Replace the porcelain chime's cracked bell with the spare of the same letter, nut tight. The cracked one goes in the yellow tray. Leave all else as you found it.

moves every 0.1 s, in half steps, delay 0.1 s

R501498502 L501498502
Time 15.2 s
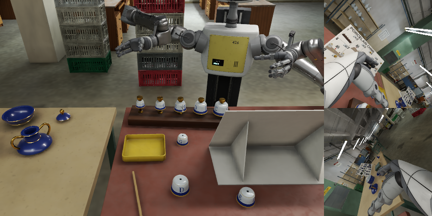C532 R461596535468506405407518532104t509490633i525612635m507613635r489613631e453578641 L603591478401503485485496599104t509510633i525388635m506387635r489387631e716642519

R501494502 L501494502
R499482503e499488498 L501482502e500484500
R500466504e499468498 L502466503e498468501
R502452503e499458498 L502452503e500456500
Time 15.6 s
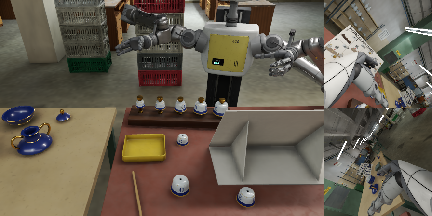C532 R461592535468506405407518532104t509490633i525612635m507613635r489613631e454574641 L603587478401503485485495599104t509510633i525388635m506387635r489387631e716638519

R502444503e500456500 L502446503e497450495
R501450502e500460500 L501450502e498454497
R499456503e499464498 L501456502e499460498
R501458502e496466498 L501460502e498462501
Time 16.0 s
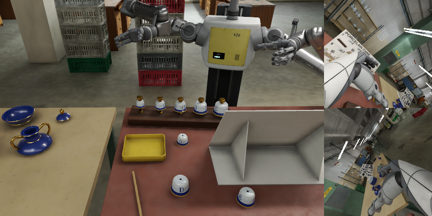C532 R461581535469506405407518532104t509490633i525612635m507613635r489613631e454564642 L603577478401503485485495599104t509510633i525388635m506387635r489387631e716628518

R502458503e496464498 L501458502e498460501
R502456503e496464498 L501456502e500460500
R499458503e496464498 L501460502e498462501
R499470503e494472494 L502470503e501470506
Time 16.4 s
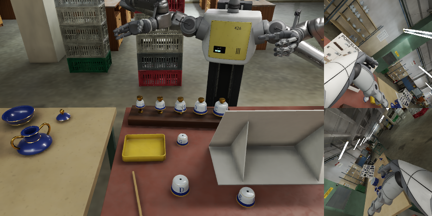C532 R461572535469506405407518532104t509490633i525612635m507613635r489613631e454555641 L603568478401503485485495599104t509510633i525388635m506387635r489387631e716619518

L502486503
R502496503
hold
hold
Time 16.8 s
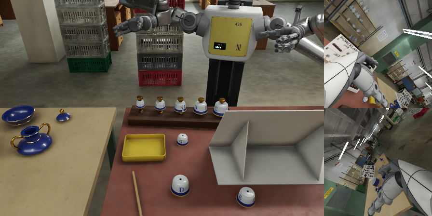C532 R461571535468506405407518532104t509490633i525612635m507613635r489613631e453553641 L603567478401503485485495599104t509510633i525388635m506387635r489387631e716617519

hold
hold
B502495504
B506485512
L496498500 B510474522
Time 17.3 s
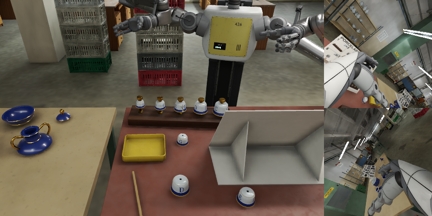C532 R461570533470506405406518531104t509490633i525612635m507613635r489613631e450553638 L604566478401503484483495599104t509510633i525388635m506387635r489387631e715617521

B514465531
B518456538
B522448544
B524444549
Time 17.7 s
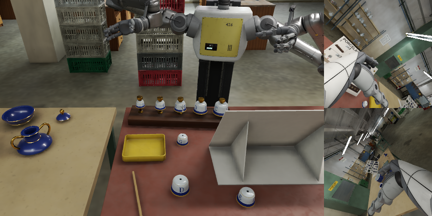C532 R451571515481506402404518520104t509490633i525612635m507613635r489613631e430554619 L599566476404503473473495596104t509510633i525388635m506387635r489387631e706617531

B526441552
B526440552
B525442550
B523445547
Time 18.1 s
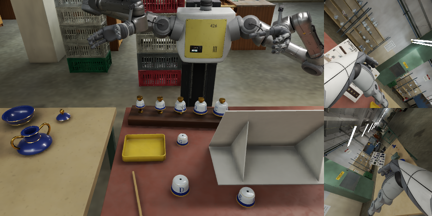C532 R442571488496506400402518505104t509490633i525612635m507613635r489613631e405554588 L594566473409503458458495591104t509510633i525388635m506387635r489387631e691617544

B520451542
B517459536
B514468528
B509478519
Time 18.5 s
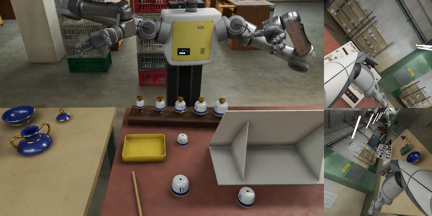C532 R437571469507506400402518494104t509490633i525612635m507613635r489613631e391553564 L590566470414503448448495586104t509510633i525388635m506387635r489387631e680617552

B504489509
hold
hold
hold
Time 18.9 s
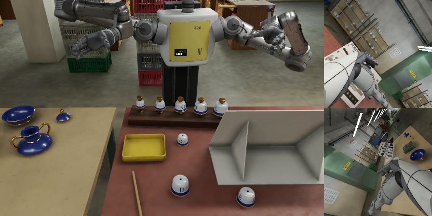C532 R438571466509506401402518492104t509490633i525612635m507613635r489613631e389553560 L591566470415503447447496585104t509510633i525388635m506387635r489387631e678617553

hold
hold
hold
hold
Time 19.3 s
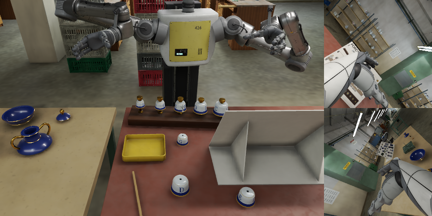C532 R438571466509506401402518493104t509490633i525612635m507613635r489613631e389553560 L590566469415503447447495585104t509510633i525388635m506387635r489387631e678617552

hold
hold
hold
hold
Rr499486501
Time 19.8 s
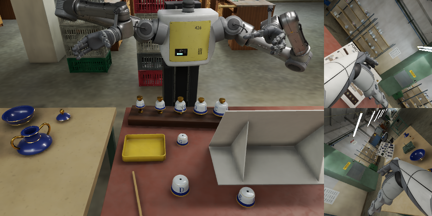C532 R438571466509506401402518493104t509490633i525612635m507613635r489613631e389553560 L590566469415503447447495585104t509510633i525388635m506387635r489387631e678617552

Rr499458493
Ri501500500r500436464
Rr501451446
Rr502478456
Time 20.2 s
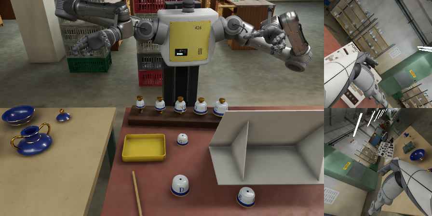C532 R438571466509506401402518493104t509490633i526612635m507613635r488546595e389553560 L590566470415503447447495585104t509510633i525388635m506387635r489387631e678617552

hold
Rr501499493
Rr500501495
Rr500501496
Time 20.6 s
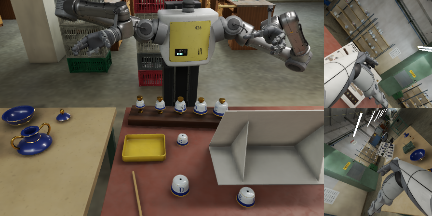C532 R438571466509506401402518493104t509490633i526612635m507613635r490543573e389553560 L590566470415503447447495585104t509510633i525388635m506387635r489387631e678617552

Lr499514501
Lr499542493
Li501500500r500564464
Lr501549446
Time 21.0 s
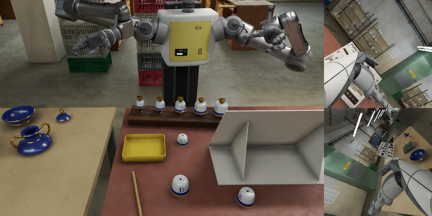C532 R438571466509506401402518493104t509490633i526612635m507613635r489544571e389553560 L590566470415503447447495585104t509510633i525388635m506387635r487435620e678617552

Lr502522456
hold
Lr501501493
Lt500497501i500501501m500501500r500500495
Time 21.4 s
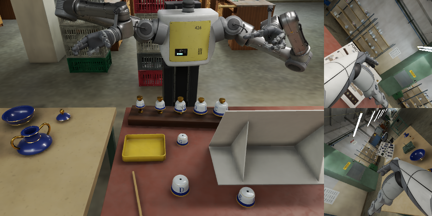C532 R438571466509506401402518493104t509490633i526612635m507613635r489544571e389553560 L590566470415503447447495585104t509510633i526388635m506387635r489457575e678617552

L485508506500502496500t501494501i500505501m500504500
L466524509500506488500t501491501i500508501m500508500
L454530508502510480500t502490500i500509500m500510500
L451530508504512472500t502491499i500503498m500510500
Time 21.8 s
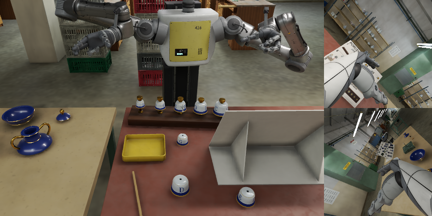C532 R438571466509506401402518493104t509490633i526612635m507613635r489544571e389553560 L584571471414510451450499587087t510500634i526398638m506396635r489457572e677616550

L452530509503514466500t501492500i500502498m500510500
L452530509505516465500t501491500i500503499m500510500
L452528509505516465500t502490500i500507500m500511500
L452528509505516465500t502490500i500509500m500511500
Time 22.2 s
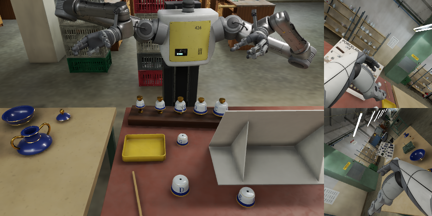C532 R438571466508506401402518493104t509490633i526612635m507613635r489544571e389553560 L573579472414534461461508592066t512488634i525404636m506409635r489457572e676607543

L451528508505516465500t501497500i500510500m500505500
L451528508505516465500t500498500i500510500m500504500
L449528509503516466500t500498500i500504500
L448528510503516466500t500501500m500501500
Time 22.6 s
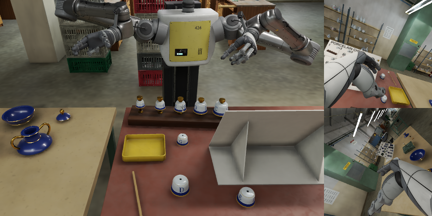C532 R438571466508506401402518493104t509490633i526612635m507613635r489544571e389553560 L563587474422556472475514596051t513483634i525415636m506416635r489457572e671600532

L449526509505516465500t500491499i500505499m500505499r500499498
L448526510505516465500t500499500i500503500m500501500r500499500
L446526511505516465500t500495500i500503500m500502500
L446524511505516465500t500502500i500499500m500498500r500500501
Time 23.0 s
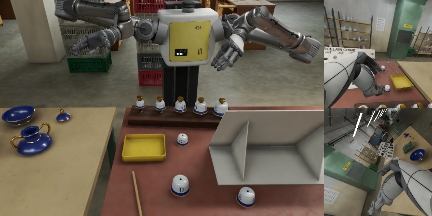C532 R438571466508506401402518493104t509490633i526612635m507613635r489544571e389553560 L551594476437576483491515598045t514480634i525418636m506419635r489456571e661592519

L445522509503516466500
L445524509503516466500
L443522510503516466500
L443522510503516466500
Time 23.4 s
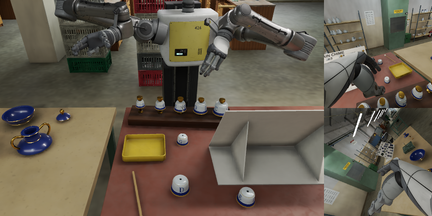C532 R438571466508506401402518493104t509490633i526612635m507613635r489544571e389553560 L540600478457590491506513599047t513481634i525417635m506417635r489456572e646584507

L444522512503516466500e414470453
L444524512503516466500
L446528511503514466500
L449530509503514466500
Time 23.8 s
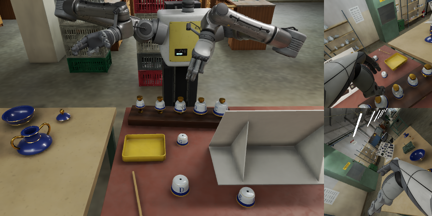C532 R437571466508506401402518493104t509490633i526612635m507613635r489544571e389553560 L528607480482598498520506598047t513481634i525417635m506417635r489456572e628577498

L457540509502514471500
L466550509501512478500
L481552507501506486500
L495548503
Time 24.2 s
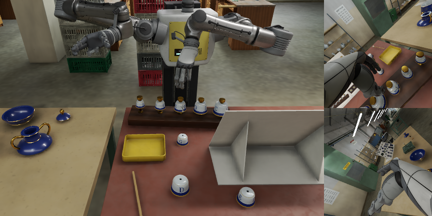C532 R437571466509506401402518493104t509490633i526612635m507613635r489544571e389554560 L521617481500600500529500596047t513481634i525417635m506417635r489456572e615576494

L501532502500510500500
L502512503499526503500e523526503
L502500503498534501500e528524504
L504498502500534500500
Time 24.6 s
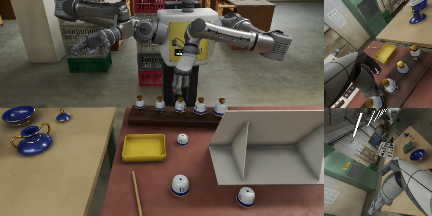C532 R438571466509506401402518492104t509490633i526612635m507613635r489544571e389553560 L521622481500600500543500590047t513481634i525417635m506417635r489456572e618581495

L503496501501534502500
L501498502501534502500
L503498501501534502500
L502498503500534500500
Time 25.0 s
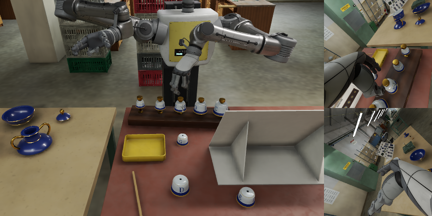C532 R438571466509506401402518492104t509490633i526612635m507613635r489544571e389553560 L521621481500600500565500576047t513481634i525417635m506417635r489456572e624583496

L502498503498524501500
hold
hold
hold
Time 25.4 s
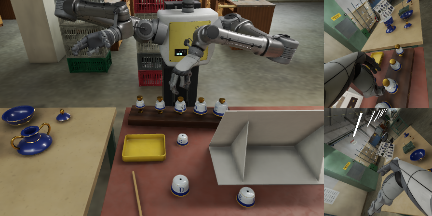C532 R438571466509506401402518493104t509490633i526612635m507613635r489544571e389553560 L521621481500600500573500568047t513481634i525417635m506417635r489456572e626584497

hold
hold
L503498505
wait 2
L503524501502500499500
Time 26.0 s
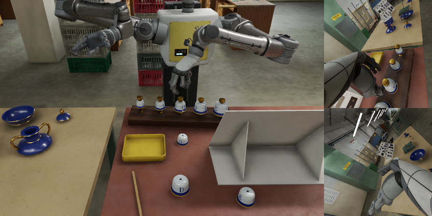C532 R438571466509506401402518493104t509490633i526612635m507613635r489544571e389553560 L521621482500600500573500569047t513481634i525417635m506417635r489456572e626584497

L503550501t501496500i500504500m500503500
L503554501i500505500m500504500
L503542501t501496500i500505500m500504500
L502524503t500497500i500505500m500504500
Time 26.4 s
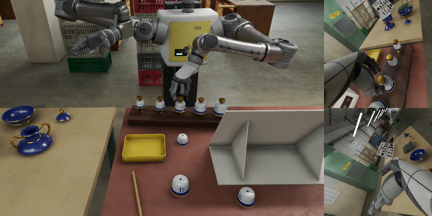C532 R438571466509506401402518493104t509490633i526612635m507613635r489544571e389553560 L521632481500600501573499569039t514477634i525422635m506421635r489456572e626590498

L502506503t500497500i500504500m500504500
Lt500497500i500505500m500504500
L501496502500496500500t500497500i500505500m501504500
L501498502500488500500t500497500i500505500m501504500
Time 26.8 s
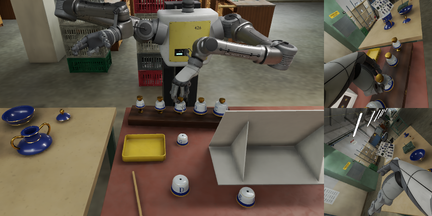C532 R438571466509506401402518493104t509490633i526612635m507613635r489544571e389553560 L521633481500600501572499569030t515474634i525428635m507426635r489456572e626591498

L501498502500478500500t500497500i500505500m500504500
L502498503500460500500t500497500i500505500m500504500
L502498503500440500500t501497500i500505500m500504500e455494487
L502498503500418500500t501497501i500500499m500504501
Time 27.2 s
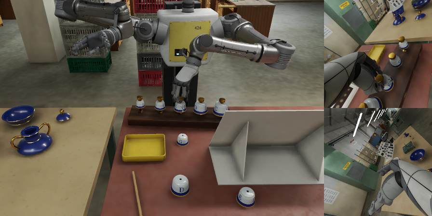C532 R438571466509506401402518493104t509490633i526612635m507613635r489544571e389553560 L521633481500600501549499587022t515470634i526433636m507431635r489456572e621589496

L502498503499404498500t501496500i500499499m500504500e409472479
L500498504498396497500t500499500i499502500m500501500e393430479
L500498504498394497500t501490497i499509498m499505497r500500498e391396487
L502498503498392497500t502480493i498513496m499510495r500500497e391390499
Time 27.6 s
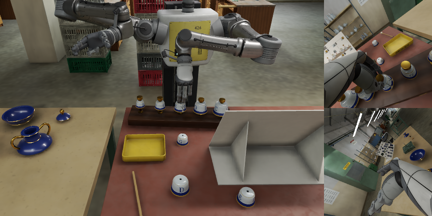C532 R437571466508506401402518493104t509490633i526612635m507613635r489544571e389553560 L521633481498600501476499597019t515468634i526433636m507432636r489456571e601576492

L502498503501392497500t503473490i497516495m499514494r500500497e390402511
L502496503501392497500t502474491m500512495r500500497e400412519
L504496502501394497500t502474491i497516495m500512495r500500497e407428524
L504496502501394497500t502474490r500500497e418440527
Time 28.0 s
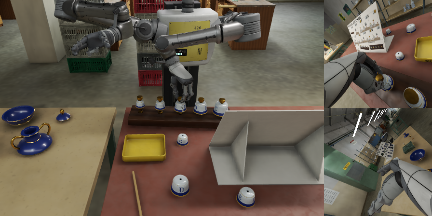C532 R437571466508506401402518493104t509490633i526612635m507613635r489544571e389554560 L521633481499600500413499550017t516467634i526435636m507434635r489456567e580557496

L502496503500394500500t502474490r500500497e430452527
L502496503500394500500t502473490r500499497e448472521
L503496501500394500500t502474490i497515494r500499497e472502507
L503496501501394502500t502474490r500499497
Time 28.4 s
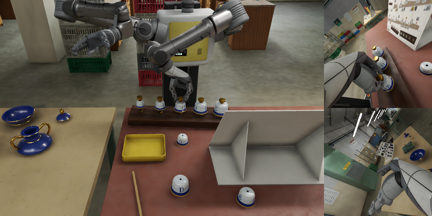C532 R437571466509506401402518493104t509490633i526612635m507613635r489544571e389554560 L521633481500600499404500472017t516467634i526435636m507434635r489455563e570551500

L503496501501394502500t502474490r500499498
L503496501501396502500t502474490
L504496502501394502500t502474490r500499499e550528482
L504496502499394503500t502474490
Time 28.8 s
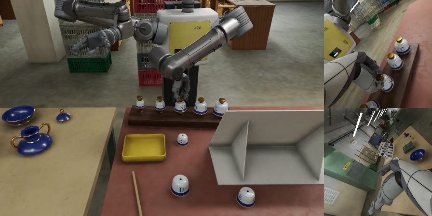C532 R438571466509506401402518493104t509490633i526612635m507613635r489544571e389554560 L521633481501600499453500412017t516467634i527435636m507434635r489454561e577558496

L504496502499394503500t502474490e586522484
L504496502499394503500t502475490m499513494
L503496501501394502500t502474490
L503496501500394504500t502474490
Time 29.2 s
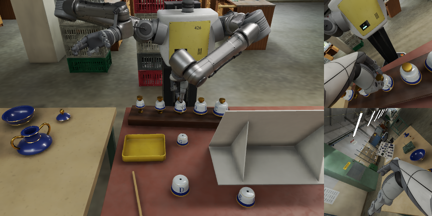C532 R438571466509506401402518492104t509490633i526612635m507613635r489544571e389553560 L521633481502600500530499405016t516467634i527434636m506434635r489454560e596560494

L504496502499394505500t501475490
L504496502499394503500t501475490
L503496501499398503500t501474490
L504496502498416504500t501474491
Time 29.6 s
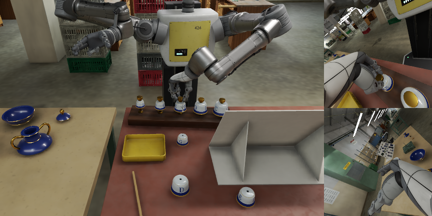C532 R438571466509506401402518492104t509490633i526612635m507613635r489544571e389553560 L521633481502600501589498455016t516467633i527435636m506434635r489454560e615553498

L504494502498438504500t501474491m500512495
L503494501499466503500t501474491
Lt501474490
L504496502498498501500t501474490m499512494
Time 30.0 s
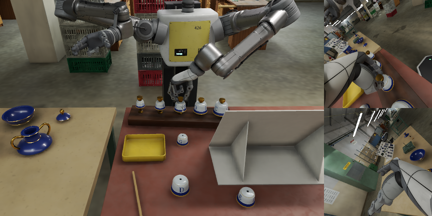C532 R437571466509506401402518493104t509490633i526612635m507613635r489544571e389553560 L521633481501600501599499483017t516467634i527435636m507434635r489454560e619548501

Lt501474490
Lt501475490
L502496503498502501500t501481494i497512496m500509496
Lt500493498i499504499m500503499
L504496502498504501500t500501500i500499500m500499500
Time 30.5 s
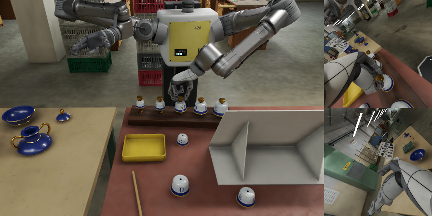C532 R437571466509506401402518493104t509490633i526612635m507613635r489544571e389553560 L521633481500600501599500483017t516467634i526434636m507434635r489454560e619548501

L503496501498506501500
L501496502500512500500
L502498503499532498500t500501500i500500499m500500499
L502498503499556498500t500503500i500498500m500497500
